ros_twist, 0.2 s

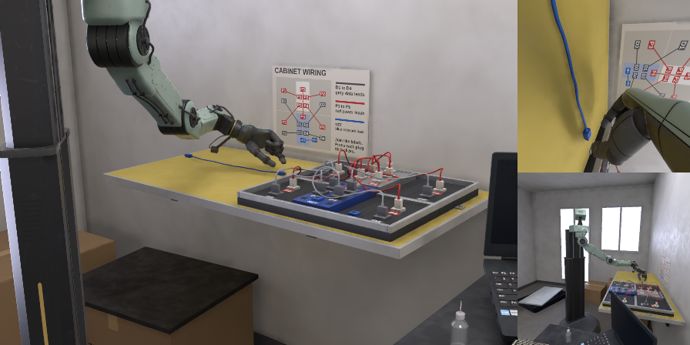R 543 566 45, 51 -64 -57, 78 63 0, 19, tips 20 30 149, 20 82 150, 8 52 89, -13 48 80. Base. Camera 161 -1481 531, 15 96 -24, 99 -16 -2

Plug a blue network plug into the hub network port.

twist: {linear: {x: 0.003, y: -0.008, z: -0.004}, angular: {x: 0.00, y: 0.00, z: 0.00}}
gripper: {position: 0.016}
thumb: {thumb_x: -0.004, thumb_y: 0.016, thumb_z: 0.000}
index: {index_x: 0.002, index_y: -0.014, index_z: 0.000}
middle: {middle_x: 0.000, middle_y: 0.000, middle_z: 0.000}
ring: {ring_x: 0.000, ring_y: 0.000, ring_z: 0.000}
cmd_vel: {linear: {x: 0.000, y: 0.000}, angular: {z: 0.00}}
